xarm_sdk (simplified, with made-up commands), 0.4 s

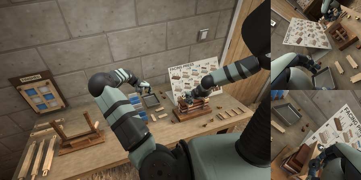R 532 -56 150, 1 0 -100, 100 6 1, 1, tips 14 28 91, 16 47 92, 5 36 62, -9 34 55. L 581 209 219, 0 0 -100, -54 84 0, 41, tips 13 -12 105, 20 -66 105, 5 -66 105, -8 -34 55. Base. Camera -93 236 779, 79 4 -61, -4 -99 -12
right.set_servo_cartesian([531.8, -55.9, 150.4, 179.2, 0.0, 93.7])
right.set_gripper_position(11)
right.move_thumb(14.4, 27.7, 90.7)
right.move_index(15.7, 46.5, 92.0)
right.move_middle(5.4, 36.2, 62.5)
right.move_ring(-8.5, 33.7, 55.1)
left.set_servo_cartesian([581.3, 209.4, 219.0, -179.8, 0.2, -147.6])
left.set_gripper_position(435)
left.move_thumb(12.7, -12.4, 104.6)
left.move_index(20.1, -66.2, 105.3)
left.move_middle(5.0, -66.3, 105.5)
left.move_ring(-8.2, -33.5, 55.3)
base.move(0.0, 0.0, 0.0)

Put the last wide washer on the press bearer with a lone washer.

right.set_servo_cartesian([532.1, -54.6, 151.7, 179.2, 0.0, 93.7])
right.set_gripper_position(0)
right.move_thumb(14.4, 34.0, 89.9)
right.move_index(16.3, 42.7, 91.9)
right.move_middle(5.3, 36.1, 62.2)
right.move_ring(-8.5, 33.7, 55.2)
left.set_servo_cartesian([581.5, 209.4, 218.9, -179.8, 0.2, -147.6])
left.set_gripper_position(437)
left.move_thumb(12.9, -12.5, 104.7)
left.move_index(19.8, -66.5, 105.3)
left.move_middle(5.0, -66.7, 105.4)
left.move_ring(-8.2, -33.6, 54.9)
base.move(0.1, 0.0, 0.0)
